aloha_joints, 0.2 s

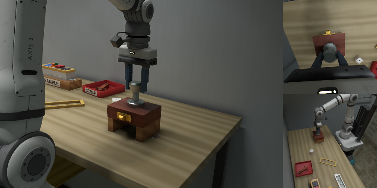R joints -1 4 113 0 63 2, 473 5 148, 1 0 -100, 2 100 0, 45. Torso joints 386. Camera -210 -453 393, 80 51 -31, 55 -83 4
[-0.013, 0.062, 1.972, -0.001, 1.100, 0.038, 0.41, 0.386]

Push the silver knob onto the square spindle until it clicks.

[-0.018, 0.064, 1.972, -0.009, 1.101, 0.047, 0.64, 0.386]
